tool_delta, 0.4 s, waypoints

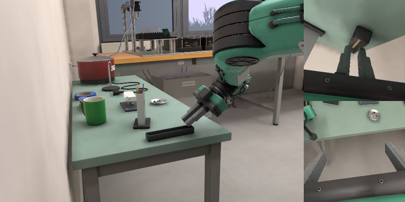R 384 37 970, -76 65 4, -19 -27 94, 110. L 103 273 738, -77 61 -17, 38 23 -89, 14. Camera 318, -1 27 96, 100 5 0

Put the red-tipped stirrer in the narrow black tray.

R500500500500500500500 L462489451499500500540
